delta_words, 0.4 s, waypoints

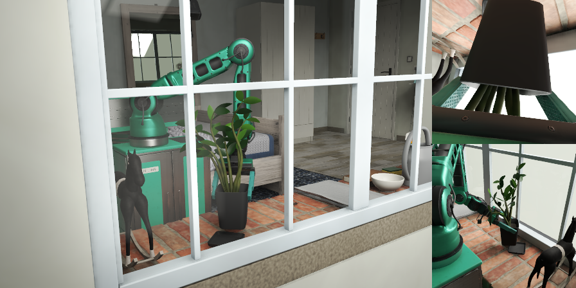R 42 425 1308, -15 53 -84, 98 0 -18, 116. Camera 591, -1 18 98, 100 3 0

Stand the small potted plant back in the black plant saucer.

R left 29 down 11 near 42 cw 9 close 10
